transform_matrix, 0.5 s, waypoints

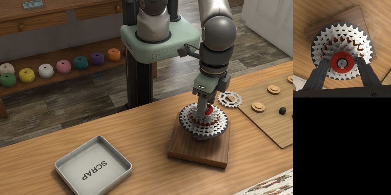R 645 -123 153, 0 0 -100, -55 84 0, 54. Base. Camera 1123 -512 711, -68 30 -66, 41 91 0
matrix: -0.836 -0.548 -0.001 0.645 -0.548 0.836 0.002 -0.123 0.000 0.002 -1.000 0.153; gripper: 0.054
base: 0.000 0.000 0.000

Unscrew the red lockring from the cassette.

matrix: -0.836 -0.548 -0.001 0.645 -0.548 0.836 0.002 -0.123 0.000 0.002 -1.000 0.151; gripper: 0.031
